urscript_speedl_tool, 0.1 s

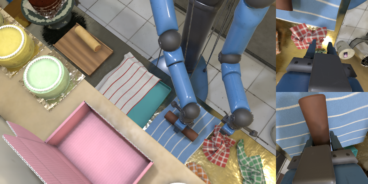R 151 1216 228, -11 99 -11, -67 -16 -72, 52. L 364 1154 205, 0 100 0, 68 0 73, 40. Base. Camera 2078, -5 94 33, 100 5 0

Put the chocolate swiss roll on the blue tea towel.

speedl(in_tool([0.000, 0.000, 0.000, 0.00, 0.00, 0.00]), a=5) # right
rq_move(118) # right
speedl(in_tool([0.000, 0.000, 0.000, 0.00, 0.00, 0.00]), a=5) # left
rq_move(147) # left
set_base([0.000, 0.000, 0.00])
